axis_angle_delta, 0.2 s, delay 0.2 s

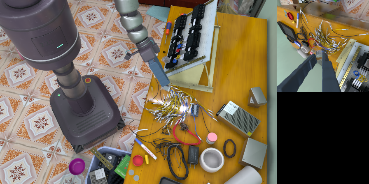R 475 361 140, 67 15 -72, -70 42 -57, 25. Camera 926 -5 1076, -43 22 -87, 51 86 -4

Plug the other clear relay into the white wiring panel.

position: -7.0 2.0 0.7; rotation: -0.88 -0.23 0.42 16.9; gripper: 0.0
